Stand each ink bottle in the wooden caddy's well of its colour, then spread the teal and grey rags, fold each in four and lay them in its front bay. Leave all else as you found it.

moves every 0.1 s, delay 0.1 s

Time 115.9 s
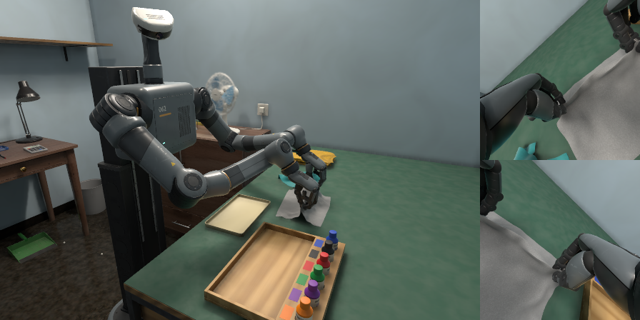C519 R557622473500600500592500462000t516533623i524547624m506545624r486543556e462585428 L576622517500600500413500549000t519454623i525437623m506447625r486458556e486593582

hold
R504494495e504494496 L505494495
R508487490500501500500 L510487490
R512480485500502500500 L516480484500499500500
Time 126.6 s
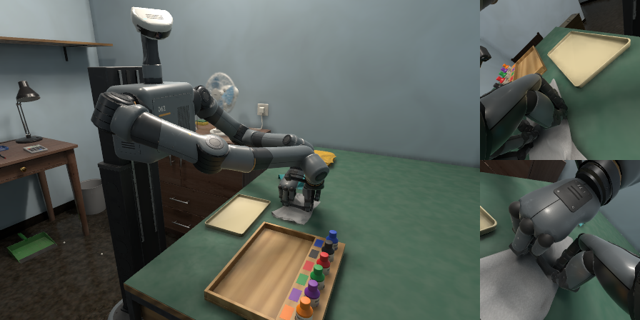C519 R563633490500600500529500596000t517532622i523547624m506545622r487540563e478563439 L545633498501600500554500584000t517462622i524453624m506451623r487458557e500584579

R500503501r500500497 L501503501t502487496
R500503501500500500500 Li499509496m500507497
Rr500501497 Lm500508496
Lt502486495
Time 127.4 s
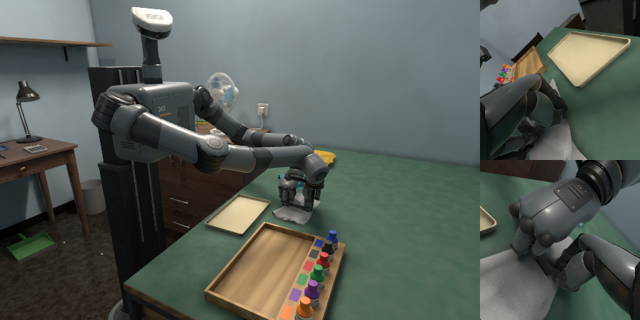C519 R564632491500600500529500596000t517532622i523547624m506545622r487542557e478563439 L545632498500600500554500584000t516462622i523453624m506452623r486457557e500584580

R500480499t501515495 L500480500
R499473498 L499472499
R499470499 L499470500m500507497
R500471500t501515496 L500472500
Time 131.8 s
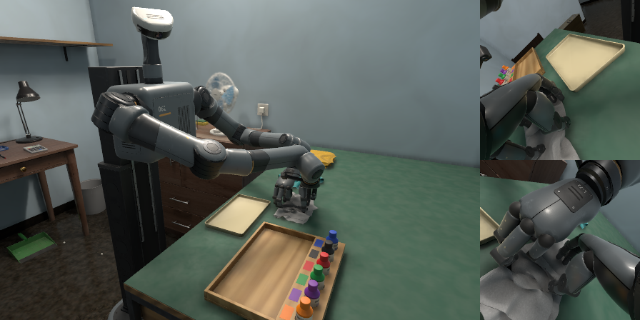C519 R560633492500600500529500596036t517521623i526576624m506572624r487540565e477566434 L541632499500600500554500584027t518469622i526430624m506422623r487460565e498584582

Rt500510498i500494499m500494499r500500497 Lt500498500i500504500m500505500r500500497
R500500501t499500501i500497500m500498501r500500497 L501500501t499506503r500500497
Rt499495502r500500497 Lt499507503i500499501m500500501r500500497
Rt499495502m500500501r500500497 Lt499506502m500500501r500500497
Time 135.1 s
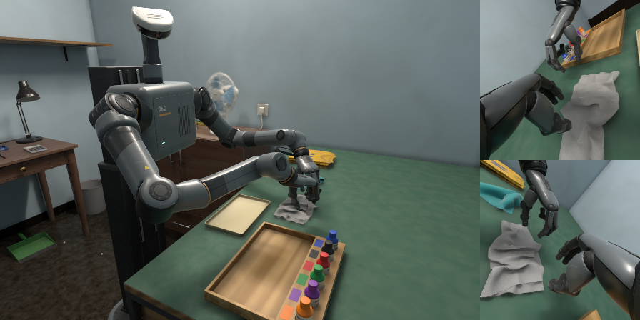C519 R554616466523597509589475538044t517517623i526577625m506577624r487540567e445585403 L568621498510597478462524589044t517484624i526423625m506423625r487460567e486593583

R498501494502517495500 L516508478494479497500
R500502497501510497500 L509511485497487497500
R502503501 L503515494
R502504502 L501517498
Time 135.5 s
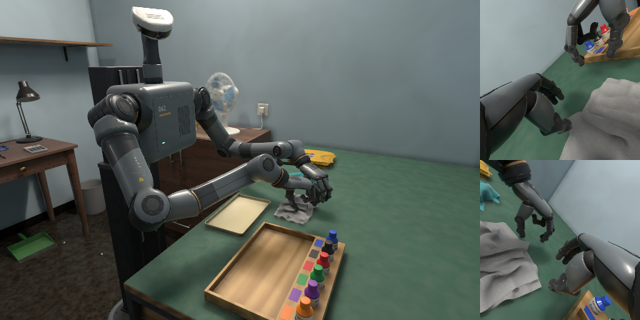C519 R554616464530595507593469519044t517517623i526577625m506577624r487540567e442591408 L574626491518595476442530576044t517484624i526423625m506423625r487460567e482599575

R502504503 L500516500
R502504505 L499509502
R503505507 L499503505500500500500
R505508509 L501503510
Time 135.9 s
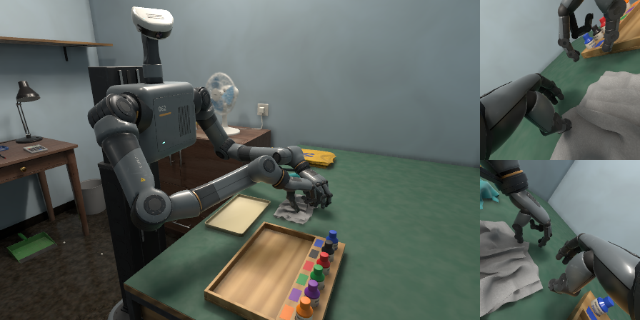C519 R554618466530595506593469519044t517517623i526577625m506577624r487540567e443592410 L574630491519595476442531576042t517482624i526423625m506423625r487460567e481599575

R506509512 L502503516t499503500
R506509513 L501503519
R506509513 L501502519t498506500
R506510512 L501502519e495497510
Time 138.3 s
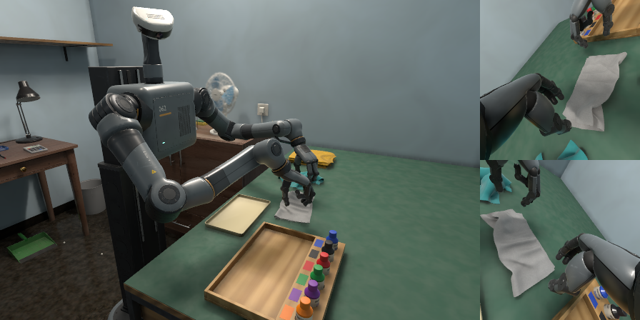C519 R546616469500600501599500516044t517516624i526577625m506577624r487540567e452586411 L566615521500600500444500583045t516484624i526423625m506423625r487460567e485582596

hold
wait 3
R501501500
hold
hold
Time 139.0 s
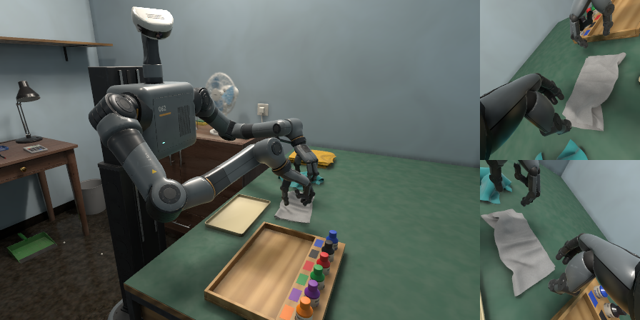C519 R547616469500600500599500516044t517516624i526577625m506577624r487540567e452586411 L566615521500600500444500583045t516484624i526423625m506423625r487460567e485582596

hold
L500502492497502498500
L501505484495504497500
L502509475492507496500
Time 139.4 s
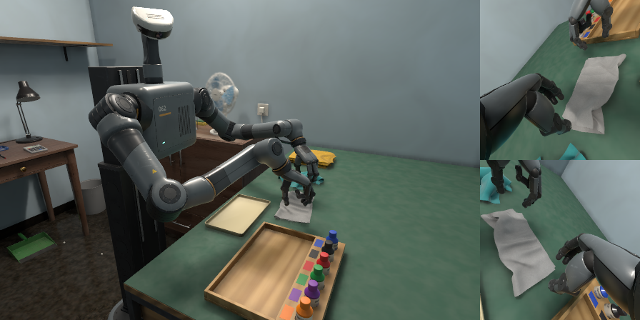C519 R547616469500600500599500516044t517516624i526577625m506577624r487540567e452586411 L567616518502600496446504584045t516484624i526423625m506423625r487460567e485584594

L504511468489509494500
L504512464487510493500
L504512466488509493500
L503514472490507495500
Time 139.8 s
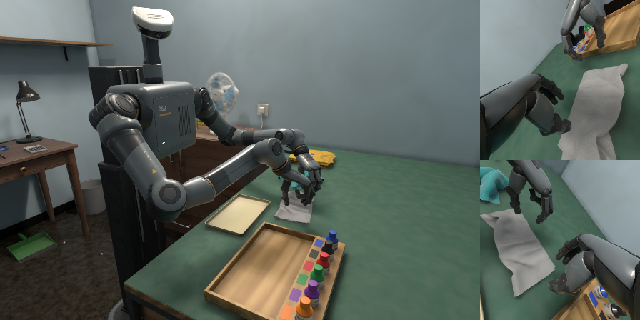C519 R547616469500600500599500516044t517516624i526577625m506577624r487540567e452586411 L569622503509597479460523589045t516484624i526423625m506423625r487460567e486589588

L502515479492505496500
L501516489496503498500
L500516497
L500512500
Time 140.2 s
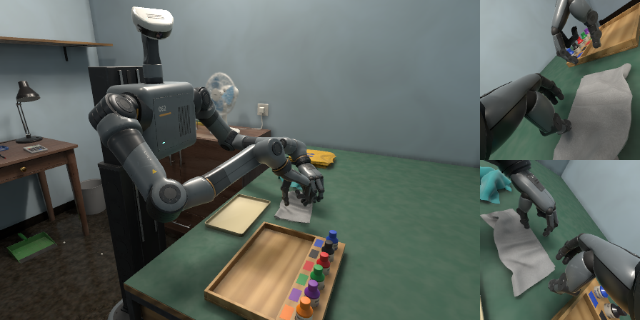C519 R547616469500600500599500516044t517516624i526577625m506577624r487540567e452586411 L569628497511595472465530589045t516484624i526423625m506423625r487460567e486592584

L499508500
L495504501
L491503503
L488502505
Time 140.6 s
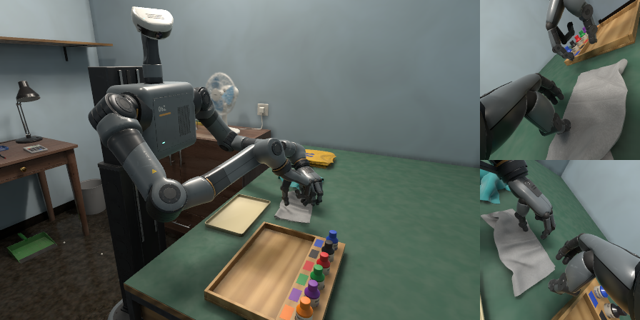C519 R547616469500600500599500516044t517516624i526577625m506577624r487540567e452586411 L568630497511595472465530589042t515482623i526423625m506423625r487460567e484592584

L487502505t502502500
L489502504
R501499500500498500500 L492500503t502503500
R509500499500489500500 L495490503t502504501
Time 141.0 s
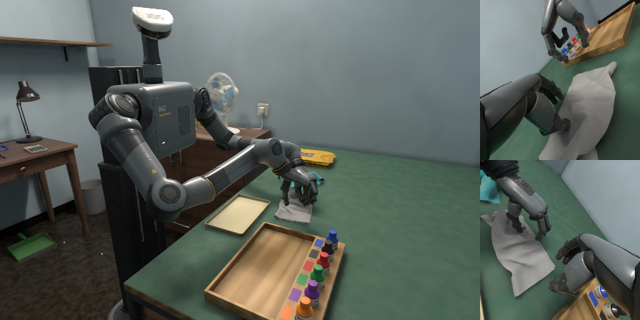C519 R547616469500600501599500517044t517516624i526577625m506577624r487540567e452586411 L563630499511595472465530589042t517482623i526423625m506423625r487460567e480593587

R517500500500480500500 L495479503500502500500
R520501505500476500500 L490478507504509500500t500501500
R520502511500476500500 L482484511509517502500t499499500e512484512
R519503516500476500500 L477488513511522502500
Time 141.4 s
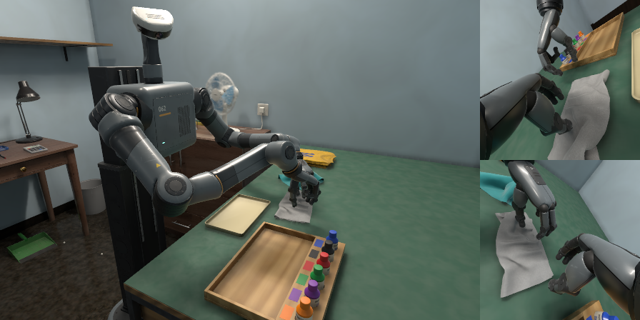C519 R555617471500600500588501548044t517516624i526577625m506577624r487540567e459579411 L558622502507597477477524594045t518484624i526423625m506423625r487460567e483588591

R518503518500476500500 L476491512511524502500
R517503521501475500500 L476493507511524502500
R516504523501475500500 L478495502510524501500
R514503526500474500500 L480497496508523500500
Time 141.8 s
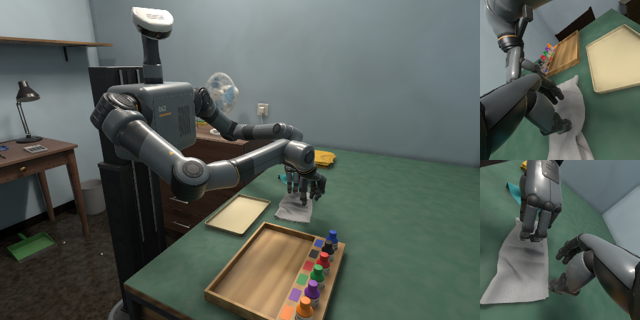C519 R562619480499600500564500577044t517516624i526577625m506577624r487540567e470571419 L548619506500600491511509599044t517484624i526423625m506423625r487460567e490581594

R512502528500475500500 L482499492507522500500
R510501524500479499500 L486500492506518500500
R507501517500485499500 L490500493504512499500
R503501508500492500500 L494499496502506500500
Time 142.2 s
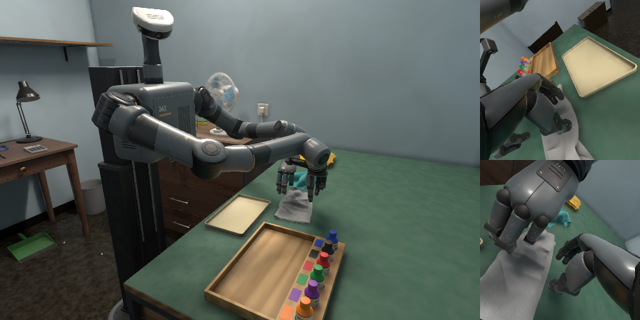C519 R567619490500600500537500593044t517516624i526577625m506577624r487540567e478563435 L542619503500600500537500593044t517484624i526423625m506423625r487460567e496579590

R500500502500498500500 L498499498500502500500
hold
hold
hold
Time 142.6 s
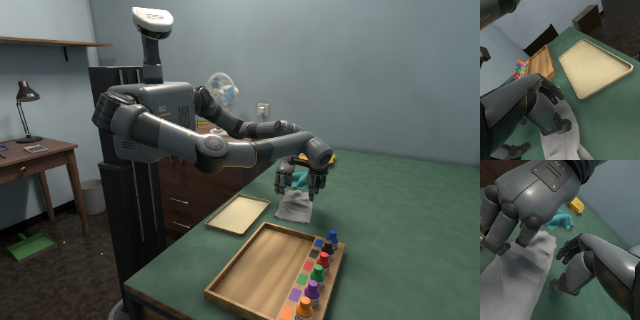C519 R567619490500600500535500594044t517516624i526577625m506577624r487540567e479562436 L542619502500600500538500592044t517484624i526423625m506423625r487460567e496579590

hold
R500502500 L500502500
R500509500e500508499 L499509500e500509500
R500517500e500517499 L499516500e500518500
R500520500e500521499 L500520500e501521500
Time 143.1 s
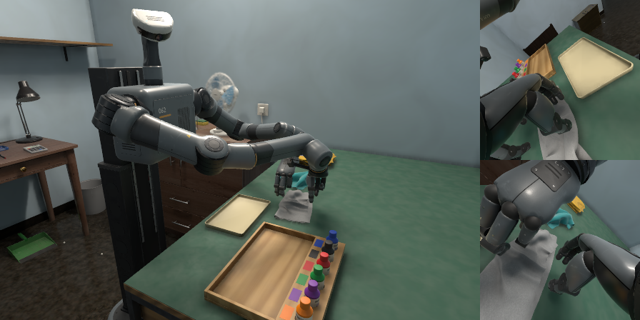C519 R567624490500600500535500593044t517516624i526577625m506577624r487540567e479566436 L541623503500600500538500592044t517484624i526423625m506423625r487460567e496583590

R500516500e500517499 L501517500e501517500
R500509500e500510500 L500510500e501510500
Le500504499
R499500500
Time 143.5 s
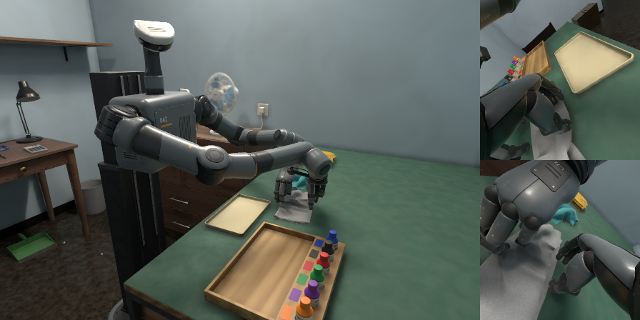C519 R567628491500600500535500594044t517516624i526577625m506577624r487540567e479571436 L542628503500600500538500592044t517484624i526423625m506423625r487460567e496588590

hold
hold
R500500500500499500500
R498500502500495500500 L500500498
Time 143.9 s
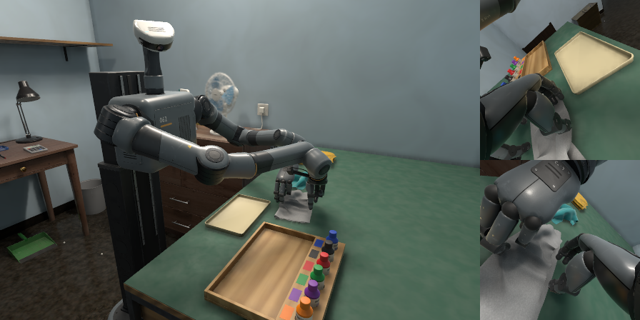C519 R567628490500600500535500594044t517516624i526577625m506577624r487540567e479571436 L542628503500600500538500592044t517484624i526423625m506423625r487460567e496588590

R496500505500491500500 L500500495
R495501508500486500500e507486518 L501502492500499501500
R495503508500483500500e509478527 L501504492
R496506506500488500500e506483525 L501507494500499500500
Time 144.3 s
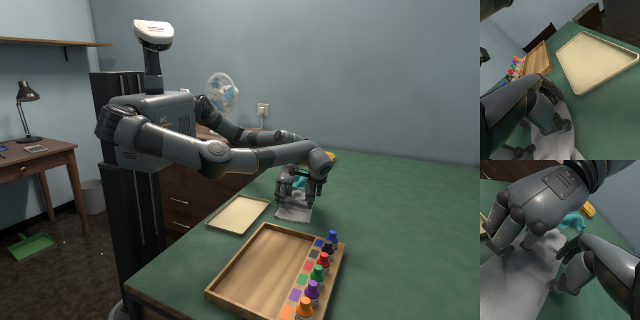C519 R565629493500600500516500599044t517516624i526577625m506577624r487540567e481565444 L542629500499600500538500593044t517484624i526423625m506423625r487460567e497589587

R497510503e503493515 L500510497
R499510501 L499510498
R500507500 L500508499
R500504500 L500505500
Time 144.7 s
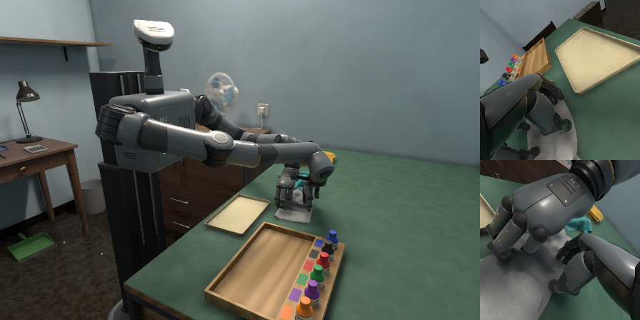C519 R564633494500600500512500599044t517516624i526577625m506577624r487540567e482563450 L542632499500600500537500593045t517484624i526423625m506423624r487460567e497590587

R500503500500500500500
hold
Lt500499500
Rt500503500i500498500m500498500 Lt500497500i500503500m500502500
Rt500505500i500495500m500495500 Lt500495500i500505500m500505500
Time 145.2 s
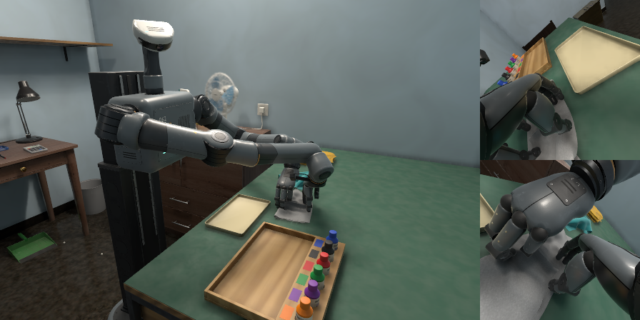C519 R564633494500600501512499599043t517517624i526576625m506577624r487540567e482562451 L542632499500600500537500593044t517484624i526424625m506423624r487460567e497590587

Rt500505500
Rt500505500m500495500 Lt500494500i500505500m500505500
Rt500505500i500495500m500495500 Li500505500m500505500
Lt500494500i500505500m500505500
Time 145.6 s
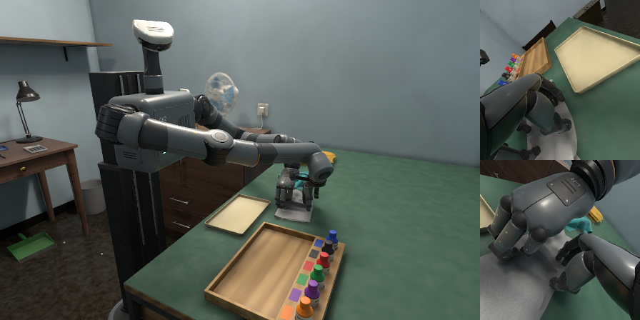C519 R564633495500600501512499599034t517522624i526574625m506571624r487540567e482562451 L542632499500600500537500593037t517483624i526430625m506429624r487460567e497590587

Rt500505500i499495500m500495500 Lt500499499i500505500m500505500
Rt500505500i499494500m500495500 Li500505500m500505500
Rt500505500i500498500 Li500505500m500505500
Rt500505499m500495500 Li500505500m500505500
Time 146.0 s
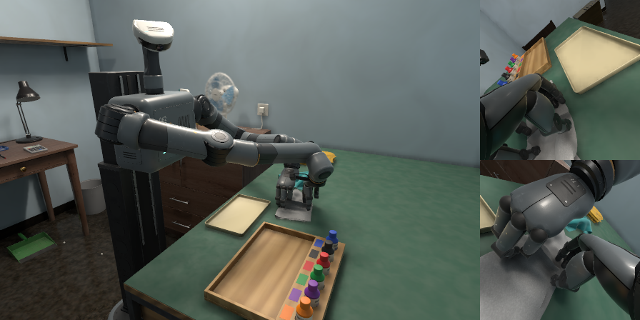C519 R564633495500600501512499599025t517528624i526572625m506565624r487540567e482562451 L542632499500600500537500593032t517484623i525436625m506434624r487460567e497590587

Rt500505500m500495500 Lt500498500i499505500m500505500
Rt500504500m500495500 Li499506500m500505500
Rt500503500m500495500 Li499507499m500505500
Rt500504500m500495500 Li499506499m500505500
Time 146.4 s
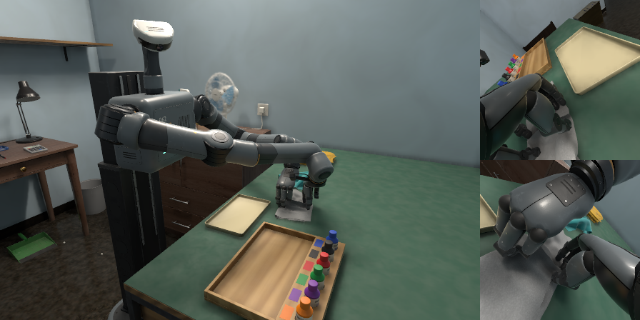C519 R564633495500600501512499599017t517532624i526574625m506559624r487540567e482562451 L541632498500600499537501593027t517483623i525440625m506439625r487460567e497590586

Rt500504500m500495500 Li500501499m500505500
Rt500504500m500495500 Lm500505500
Rt500504500m500495500 Li500498500m500505500
Rt500504500m500495500 Lm500505500
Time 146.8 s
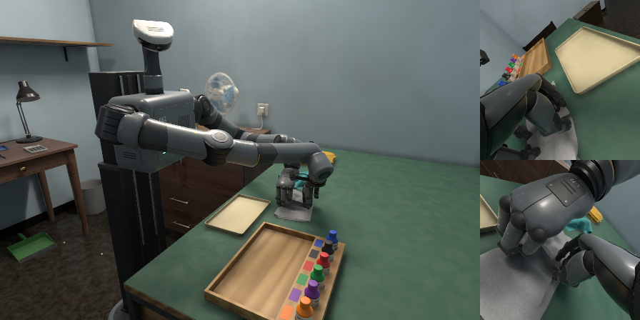C519 R564633495500600501512499599010t517537624i526574625m506553625r487540567e482562451 L542632498500600500537500593023t517483623i525441624m506444625r487460567e497590586

Rt500504500m500495500 Lm500505500
Rt500505500m500496500 Lm500505500
Rt500505500 Lm500505500
Rt500506499 Lt500493500i500501500m500501499
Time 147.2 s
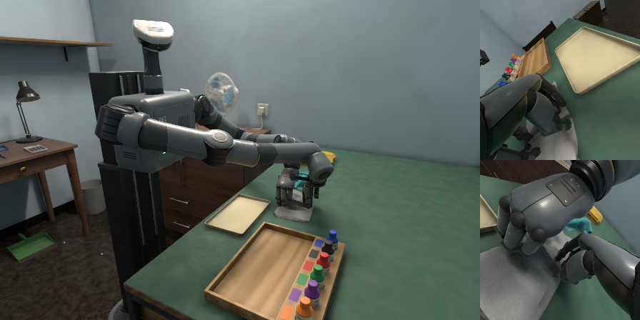C519 R564633495500600501512499599004t517541624i526573625m506549625r487540567e482562451 L542632498500600500537500593021t517483623i525441624m506450625r487460567e497590586

Ri500495499m500497498 Lt501486499i500505499m500503498r500500498
Rt501511496i499491499m500493497r500500498 Lt501479496i499508497m500506496r500500497
Rt502517493i499489498m500490495r500500497 Lt502478495i499509497m500508496
Rt502518492i499489497m500489494 L500503499t502482495i499507498m500507497r500500497
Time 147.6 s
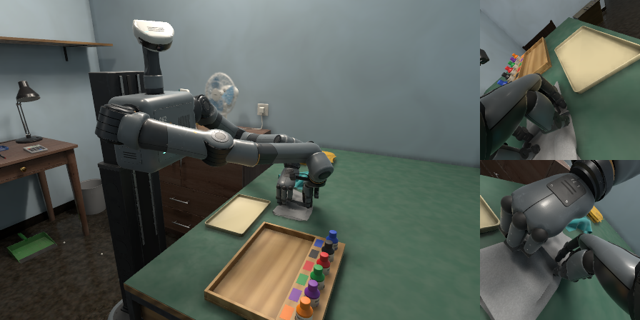C519 R564633495500600501512499599000t518546623i525568625m506548625r487540565e482562451 L542633499500600500537500593002t517470622i524448622m506454622r487460564e497590587

Rr500500497 Lt501487497m500506498r500500497
R500502498m500494496r500500497 Li500505499m500506498
Rt500509496r500500497 Lt501485496i499506498m500507497r500500497
Rr500500497 Li499507498
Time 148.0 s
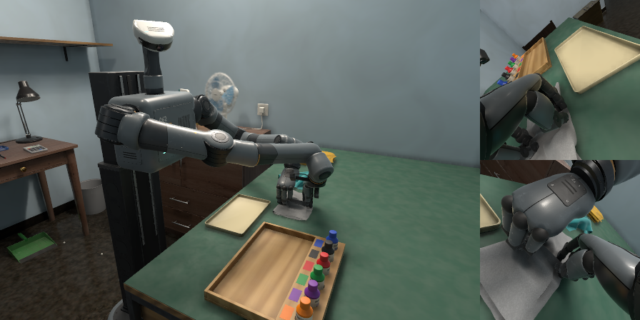C519 R564633494500600500512500599000t519552620i525567623m506542621r487540562e482563450 L542633499500600500537500593001t517470622i524449623m506455623r487460561e497590587

Rr500500497 Lt501484496i499507498r500499497
R501500499 L500501500
R501493499r500501498e502495489 L500495500t501483495i499507497r500499498
R501485499e503491479 L500487500i499508497r500499499
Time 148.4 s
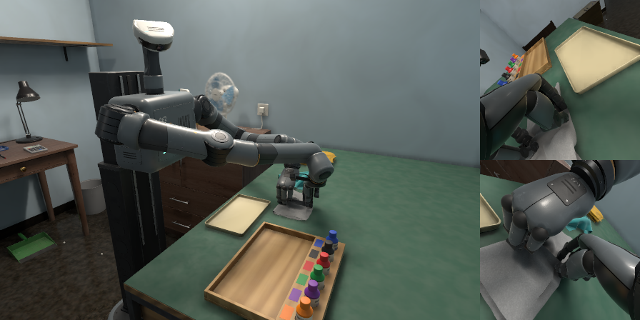C519 R565632494500600500512500599000t519552620i525567624m506542621r487540559e482562449 L542632499500600500537500593001t517469623i524450624m506455623r487459558e497590587

R500478499r500501499e503487477 L500478500t502483495r500499499
R499473500r500501499e502487480 L499473500r500499499
R499475501r500501499e501489486 L499476501t502482495i499508497
R499481501r500501499 L500481501
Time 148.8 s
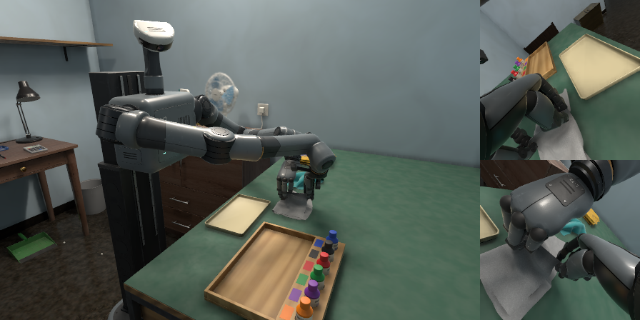C519 R565622494500600500512500599000t519552620i525567624m506542621r487542557e483557440 L542622499500600500537500593001t517470623i524450624m506454623r486458557e499587588

R500490500r500501499 L500490500
Li499509497
L500500500
Lt502481494
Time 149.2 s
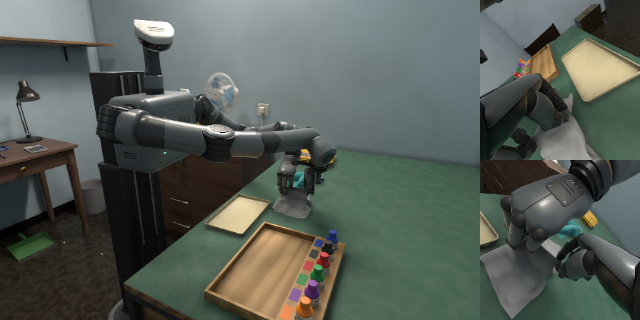C519 R565619494500600500512500599000t519552620i525567624m506542621r486543556e483555439 L542619499499600500537500593001t517470623i524451624m506454623r486458556e499586588

hold
L500500499
Li499509496
hold
hold
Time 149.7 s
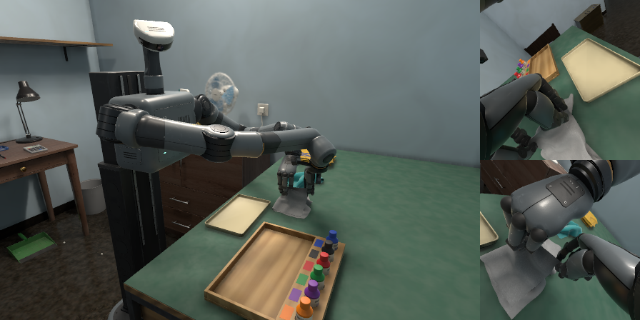C519 R565619494500600500512500599000t519552620i525567624m506542621r486543556e483555439 L542619499499600500537500593001t517470623i524451624m506454623r486458556e500586587

hold
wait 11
R497504499500505500500 L498504501500498500500
R495509499500510500500 L497509501500497500500
R493512499500512499500 L497511501500497500500
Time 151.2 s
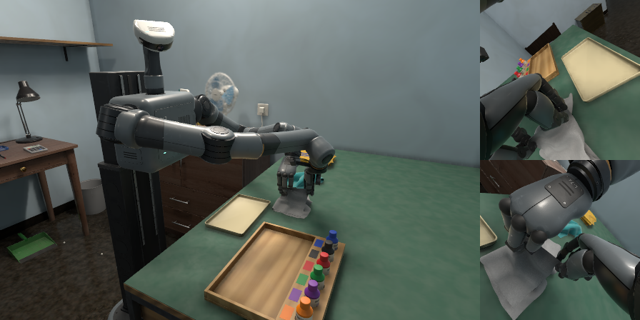C519 R564621494500600500520500598000t519552620i525567624m506542621r486543556e483557434 L541621499499600500535500594001t517470624i524451624m506454623r486458556e498587588

R493511500501511499500 L497511501500497500500
R496507501501507500500 L498507501
R499503501 L499502501
hold
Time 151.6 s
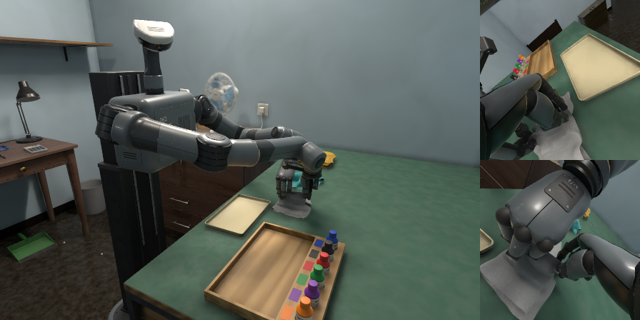C519 R562624494500600500530500595000t519552620i525567624m506542621r486543556e481558428 L540624499499600500533500595001t517470624i524451624m506454623r486458556e497588589

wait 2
Rt500508496m500498499
Rt499499499i500496499m500505501r500499502
Rt498483503i500501501m500514503r500499505
Rt498472503i500504501m500526504r500498509
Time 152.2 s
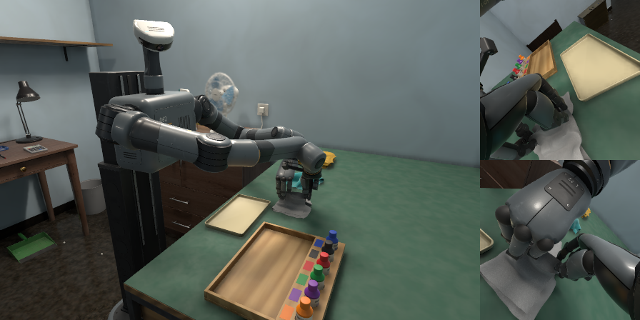C519 R562625494500600500530500595000t519552620i525566623m506543621r487542557e481559428 L540624500499600500533500595001t517470624i524451624m506454623r486458556e497588589

R499500500t498470503i500506501m500522503r500498508
Rt499481501i500504500m500518501r500499505
Rr500500502
Rt500498500
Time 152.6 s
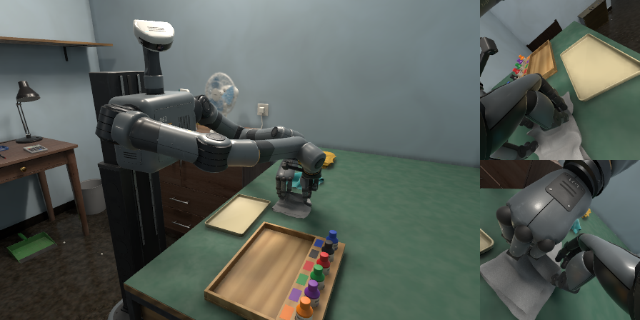C519 R561625494500600500530500595031t517523623i526571624m506569624r487540566e481559428 L540624500499600500533500595001t517470624i524451624m506454623r486458556e497588589

hold
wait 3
R500501500
R499501500
R499501501
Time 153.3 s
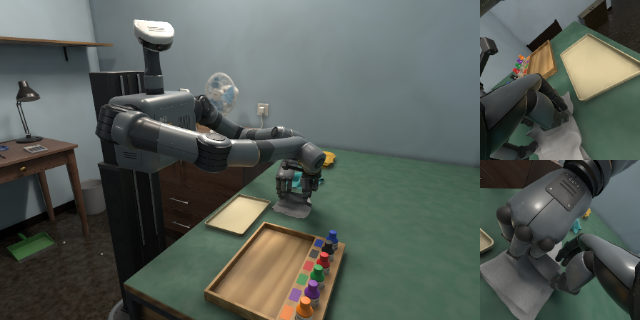C519 R562625494500600500530500595034t517521623i526572624m506572624r487540566e481559428 L540624500499600500533500595001t517470624i524451624m506454623r486458556e497588589

R499501500
R499501500
R499502500
R499504501
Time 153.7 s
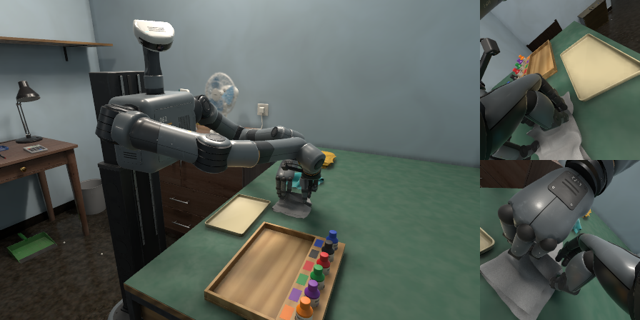C519 R561625494500600500530500595034t517521623i526572624m506572624r487540566e481559427 L540624500499600500533500595001t517470624i524451624m506454623r486458556e497588589

R499508501
R500510500e500502503
R500511500e501501504
R500510500e500503504
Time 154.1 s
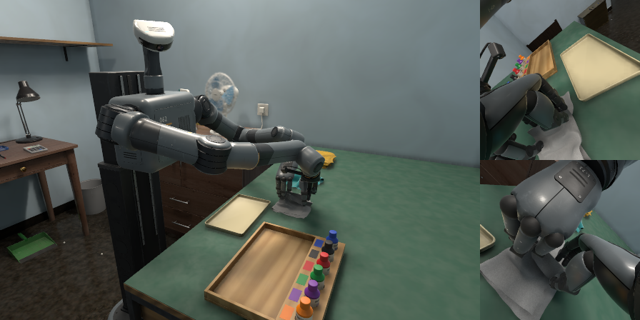C519 R561629494500600500530500595034t517521623i526572624m506572624r487540566e481560429 L540624500499600500533500595001t517470624i524451624m506454623r486458556e497588589

R500508500
R500506500
hold
hold
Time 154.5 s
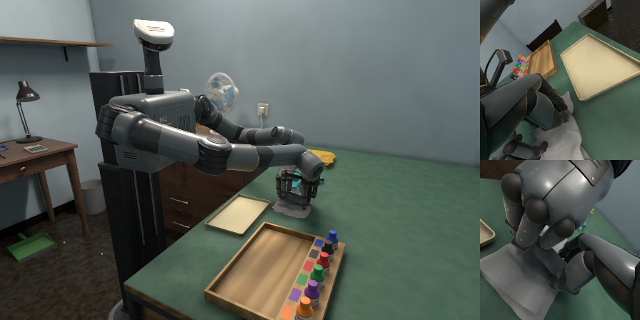C519 R561632495500600501530500595034t517521623i526572624m506572624r487540566e481562430 L541624500499600500533500595001t517470624i524451624m506454623r486458556e497588589

hold
Rt500505500i500497500m500495500
hold
Ri500497500m500495500
Rt500503500i500497500m500495500
